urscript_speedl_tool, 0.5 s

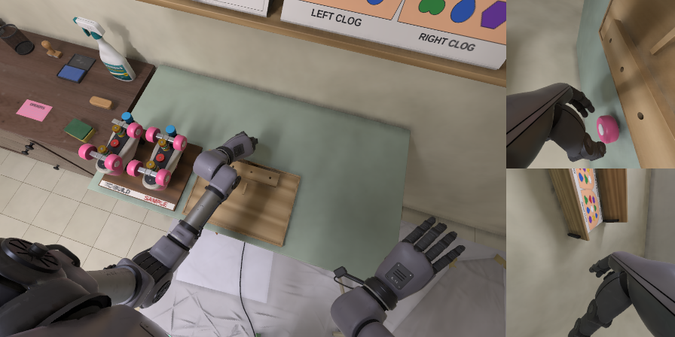R 369 570 44, 82 44 37, 18 -80 57, 96, tips 15 -12 123, 26 105 124, 5 106 125, -16 106 122, -40 102 103. L -49 806 407, -15 71 69, -98 1 -21, 55, tips 15 -12 124, 24 -82 125, 5 -82 125, -11 -40 66, -27 -38 60. Base. Head 33 69. Camera 869, 0 93 36, 100 0 0

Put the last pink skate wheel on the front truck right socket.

speedl(in_tool([0.000, 0.000, 0.000, 0.00, 0.00, 0.00]), a=5) # right
rq_move(0) # right
set_thumb([0.000, 0.000, 0.000]) # right
set_index([0.000, 0.000, 0.000]) # right
set_middle([0.000, 0.000, 0.000]) # right
set_ring([0.000, 0.000, 0.000]) # right
set_little([0.000, 0.000, 0.000]) # right
speedl(in_tool([0.014, -0.002, 0.040, 0.00, 0.00, 0.00]), a=5) # left
rq_move(99) # left
set_thumb([0.000, 0.004, 0.000]) # left
set_index([0.000, -0.004, 0.000]) # left
set_middle([0.000, -0.003, 0.000]) # left
set_ring([0.000, 0.000, 0.000]) # left
set_little([0.000, 0.000, 0.000]) # left
set_base([0.000, 0.000, 0.000])
set_head([0.00, 0.00])
